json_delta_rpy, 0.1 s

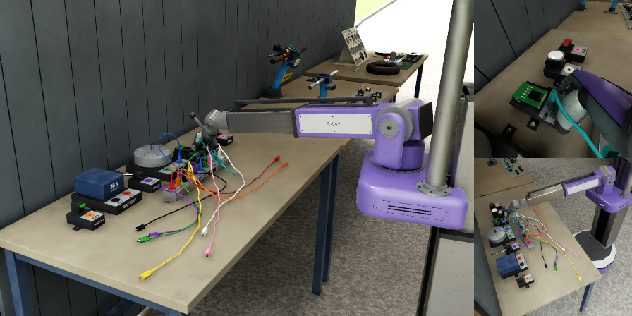R 859 -386 42, 58 10 -81, -7 -98 -17, 0, tips 19 36 105, 19 58 103, 7 32 70, -8 29 63, -17 31 56. Base. Camera 89 1493 805, 28 -89 -37, -95 -30 1

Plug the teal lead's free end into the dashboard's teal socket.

{"arm": {"position": {"x": -0.8, "y": -0.2, "z": -3.1}, "thumb": {"thumb_x": -1.3, "thumb_y": -5.9, "thumb_z": 8.9}, "index": {"index_x": -2.0, "index_y": 6.1, "index_z": 8.0}, "middle": {"middle_x": 0.0, "middle_y": 0.0, "middle_z": 2.8}, "ring": {"ring_x": 0.5, "ring_y": -0.2, "ring_z": 4.0}, "little": {"little_x": 0.0, "little_y": 0.0, "little_z": 1.0}}}
